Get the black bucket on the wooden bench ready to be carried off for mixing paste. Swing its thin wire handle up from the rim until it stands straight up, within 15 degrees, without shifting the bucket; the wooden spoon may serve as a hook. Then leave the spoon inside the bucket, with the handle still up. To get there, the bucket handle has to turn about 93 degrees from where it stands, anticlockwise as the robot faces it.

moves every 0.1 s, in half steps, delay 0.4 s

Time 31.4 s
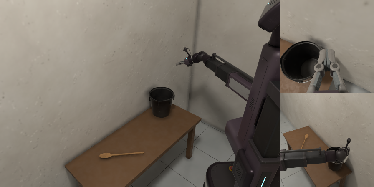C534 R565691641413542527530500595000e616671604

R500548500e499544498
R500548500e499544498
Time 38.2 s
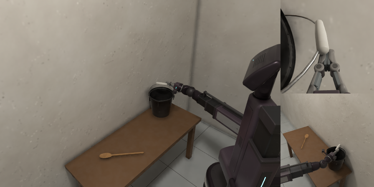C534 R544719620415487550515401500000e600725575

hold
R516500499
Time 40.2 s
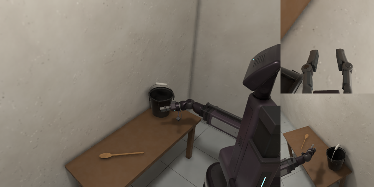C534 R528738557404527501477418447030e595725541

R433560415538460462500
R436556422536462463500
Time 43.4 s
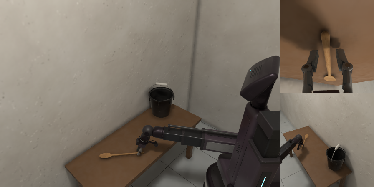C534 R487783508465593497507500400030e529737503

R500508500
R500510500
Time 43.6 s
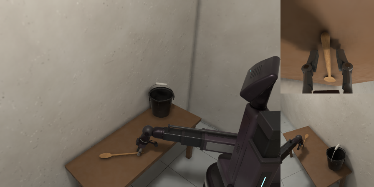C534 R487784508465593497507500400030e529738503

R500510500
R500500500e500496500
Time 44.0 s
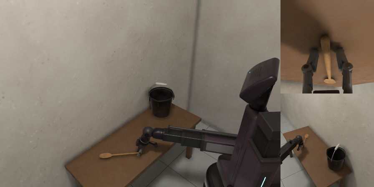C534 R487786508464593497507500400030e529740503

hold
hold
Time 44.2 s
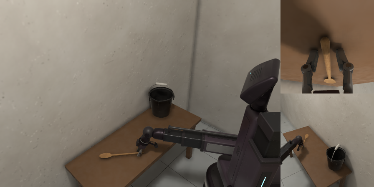C534 R487786508463593497507500400032e529741503

R498506501499500498490
R498506501499500498490
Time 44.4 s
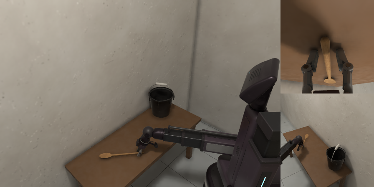C534 R487786508463593497507500400031e529740503

R498506501501500497490
R496506501501500496490
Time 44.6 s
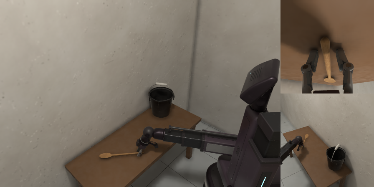C534 R487786508463593497507500400031e529741503

R497506503501500496490
R498504501500500500490
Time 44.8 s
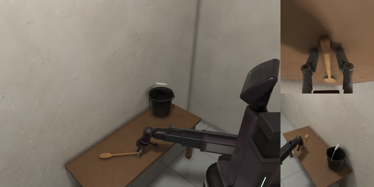C534 R487786508462593497507500400031e529741503

R498506501500500500490
R498506501499500498490
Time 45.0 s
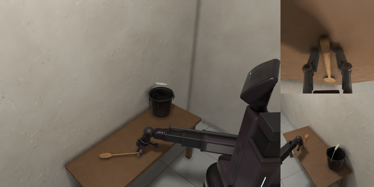C534 R487786507462592497507500400027e529741503

R496506501501500497491
R496506501501500497492
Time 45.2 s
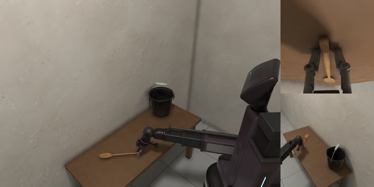C534 R487786507463593497507500400023e529741503

R496506501499500498494
R496502501499500498494
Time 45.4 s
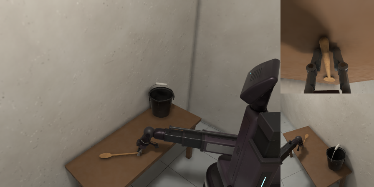C534 R487785507462592497507500400017e530741503

R496492501501500497494e496488499
R496480501e496476499
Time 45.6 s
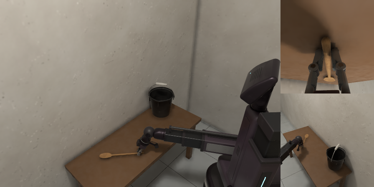C534 R487785507462592497507500400012e530741503

R497464499e496466499
R500456500e500458500
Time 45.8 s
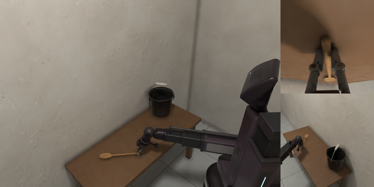C534 R487785507462592497507500400012e530741503

R500448500e504454501
R500442500e507454502
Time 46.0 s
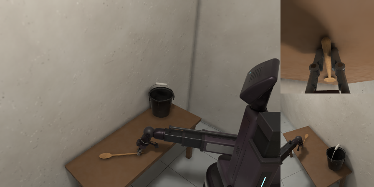C534 R487785507462593497507500400011e530740503

R502442499e507456502
R502444499499500498500e504456501
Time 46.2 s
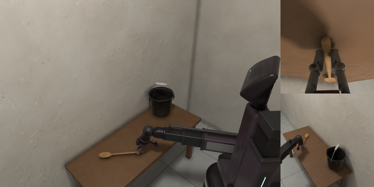C534 R487782507463593497507500400011e529737503

R500442500e503456501
R498444501e501456502
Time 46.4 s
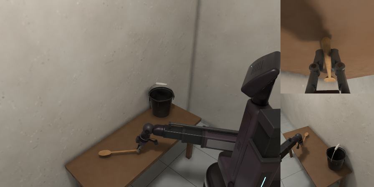C534 R487777507462593497507500400011e529731503

R500444500e500456500
R500446500e502456499
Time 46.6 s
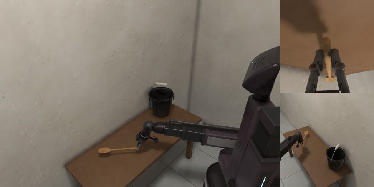C534 R487771507461592497507500400011e530726503

R500446500e502456499
R500446500e503456501
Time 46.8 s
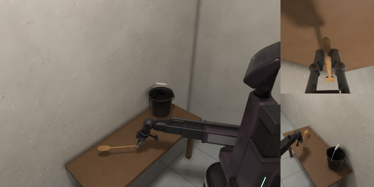C534 R487766507461592497507500400011e530721503

R500442500e504456501
R500444500e503456501
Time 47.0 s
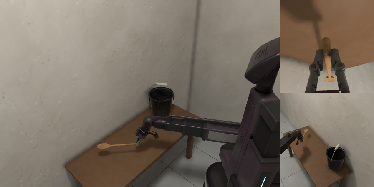C534 R487761507461592497507500400011e530716503

R500444500e503456501
R500446500e500456500
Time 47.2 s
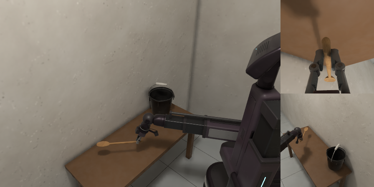C534 R487756507462592497507500400011e530711503

R500444500e503456501
R500446500e503456501
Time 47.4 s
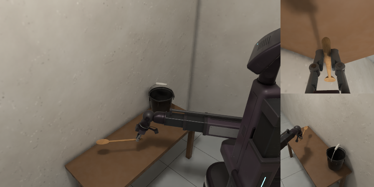C534 R487751507461592497507500400011e530706503

R501444502e503456501
R500444500e503456501
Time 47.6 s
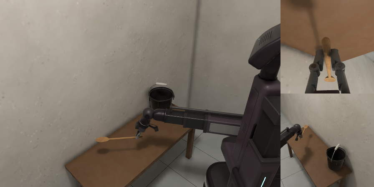C534 R487746507461592497507500400011e530701503

R500448500e500456500
R500456500e496456499
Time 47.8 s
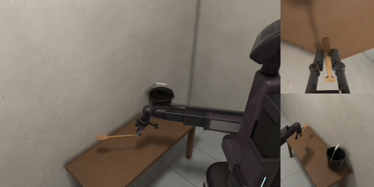C534 R487741507461592497507500400011e530696503

R500468500e496466501
R500482500e500482500
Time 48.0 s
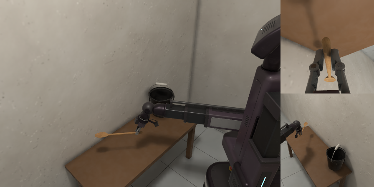C534 R487736507461592497507500400011e530691503

hold
hold
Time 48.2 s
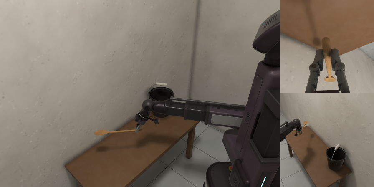C534 R487731507462592497507500400011e530686503

R514500504496508501500
R530500509494516500500
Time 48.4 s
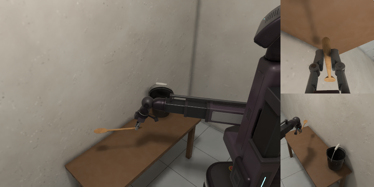C534 R487727507463593497507500400011e529682503

R546498516492524501500
R555498519488530502500
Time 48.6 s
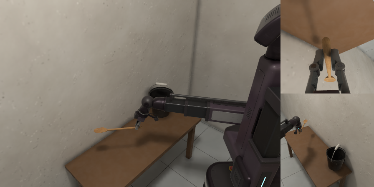C534 R487727507463593497507500400011e529681503

R565498524486538503500
R568498528484544503500
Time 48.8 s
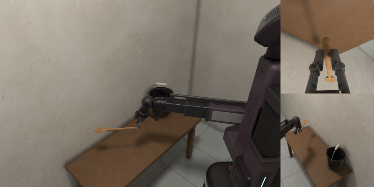C534 R488727508463593497505499400011e530682503

R567498530484546503500
R563496531483544506500
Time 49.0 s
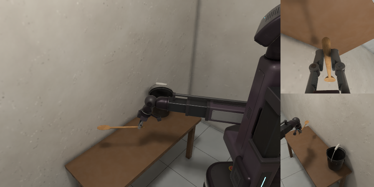C534 R492727509462593497496496400011e535682504

R558496535484544508500
R555494536484546508500
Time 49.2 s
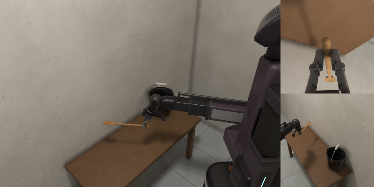C534 R500727512461592498482490402011e542682506

R549494538484546510500
R546492542484544510500
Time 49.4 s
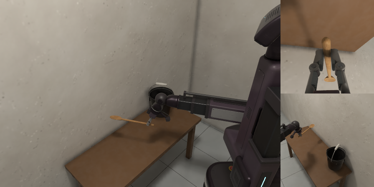C534 R507726515460592499466484407011e550682508

R543492545485544511500
R539490548485546513500
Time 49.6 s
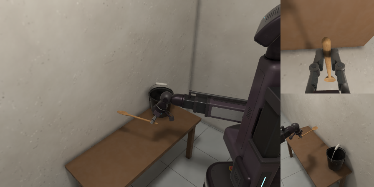C534 R514726519457590500451477416011e558682510

R535490554484546516500
R530488557482548517500
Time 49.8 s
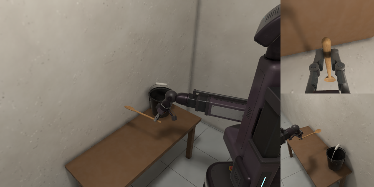C534 R519725523454589502438470427011e564682512

R521488563480548517500
R512486566479548518500
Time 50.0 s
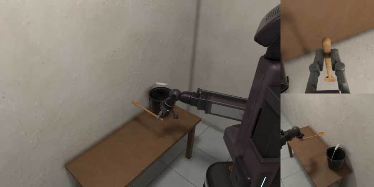C534 R523724527452588504430465437011e570682515

R501486567475548519500
R493486566471546520500
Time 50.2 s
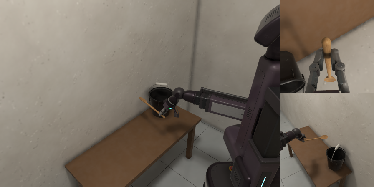C534 R528723534448585508422455457011e575682518

R483486567470542518500
R472486568470542518500
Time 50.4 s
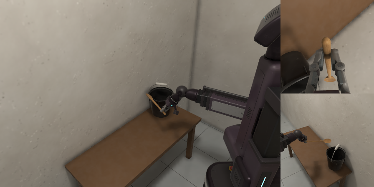C534 R530722540444582511418448476011e579682522

R470486567468540519500
R469488565470536518500
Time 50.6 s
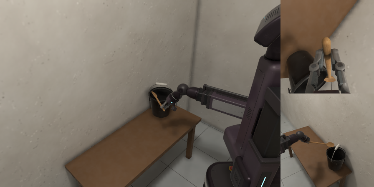C534 R531720548440579514420440496011e581682527

R472490567472534516500
R473492564471532514500
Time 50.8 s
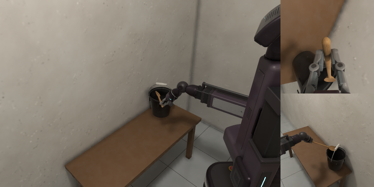C534 R529719555437577515425436516011e580682533

R477492563473530513500
R480494560476528510500
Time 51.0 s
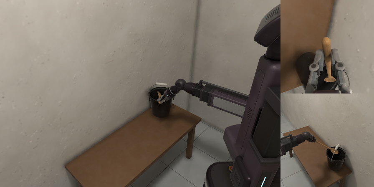C534 R526718561435575516432434531011e577682540

R484496558477526508500
R488498559477526508500
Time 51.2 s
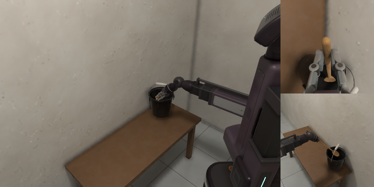C534 R522717570432572516443435551011e575682546

R491498556479524507500
R493500553483522506500
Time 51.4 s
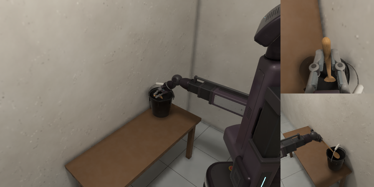C534 R520716577430570516453439564011e573682552

R494500546486518503500
R498500537490512501500
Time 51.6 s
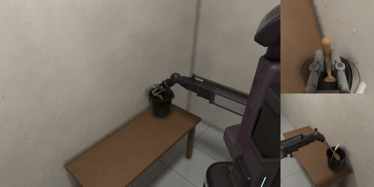C534 R518715583430569517462444574011e571682558

R500500519494506502500
R500502506498502501500
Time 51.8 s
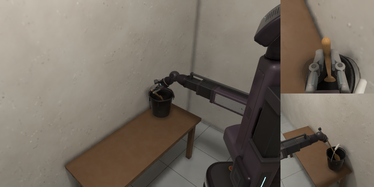C534 R517715589430569517471450581011e569682564

R500500500
hold
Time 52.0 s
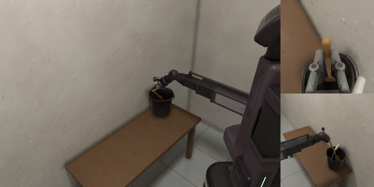C534 R516715595430569518477454586011e568682568

hold
R500508500e499508498
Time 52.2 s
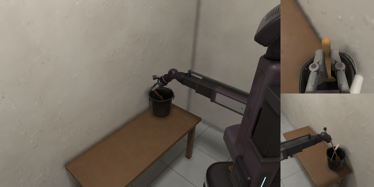C534 R516715597430569518480456588011e568682571

R500524500e499524498
R500542500e497538499
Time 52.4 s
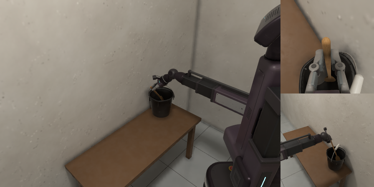C534 R516716597430569518480456588011e568682571

R500552500e496544499
R500556500e494544500
R500554500e496544499
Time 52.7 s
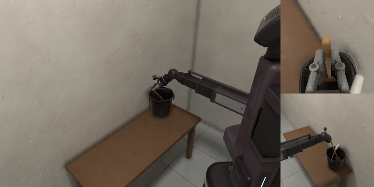C534 R516716597430569518480456588011e568682571

R500550500e498544501
R500540500e504544499
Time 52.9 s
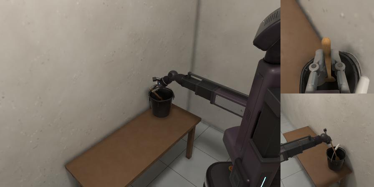C534 R516720597430569518480456588011e568686571

R500524500e504528499
hold
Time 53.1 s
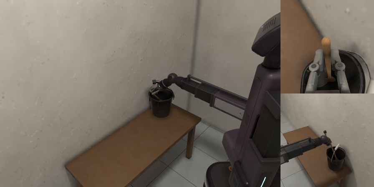C534 R516726597431570518479457588011e567692571

hold
hold
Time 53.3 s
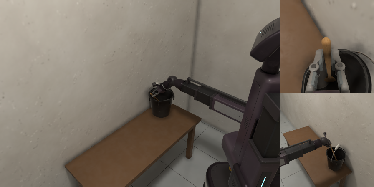C534 R516730597431570518479457588011e567697571

hold
R500500500500500500535
